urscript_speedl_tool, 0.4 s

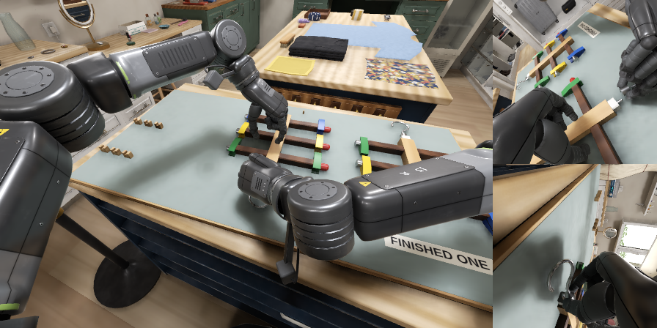R 36 345 292, 28 61 74, -93 0 36, 3, tips 16 34 125, 16 59 126, 7 45 63, -10 43 56, -22 42 51. L 46 319 403, -1 100 0, -94 -1 33, 24, tips 16 -19 125, 16 -74 126, 6 -43 74, -10 -41 66, -21 -39 60. Base. Camera 390, -2 72 70, 100 2 0

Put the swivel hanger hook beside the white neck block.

speedl(in_tool([0.026, 0.001, 0.013, -0.06, -0.03, -0.05]), a=5) # right
rq_move(255) # right
set_thumb([0.000, 0.000, 0.000]) # right
set_index([0.000, 0.000, 0.000]) # right
set_middle([0.000, 0.000, 0.000]) # right
set_ring([0.000, 0.000, 0.000]) # right
set_little([0.000, 0.000, 0.000]) # right
speedl(in_tool([-0.005, -0.041, 0.079, 0.00, 0.00, 0.00]), a=5) # left
rq_move(191) # left
set_thumb([0.000, 0.000, 0.000]) # left
set_index([0.000, 0.000, 0.000]) # left
set_middle([0.000, 0.000, 0.000]) # left
set_ring([0.000, 0.000, 0.000]) # left
set_little([0.000, 0.000, 0.000]) # left
set_base([0.000, 0.000, 0.000])
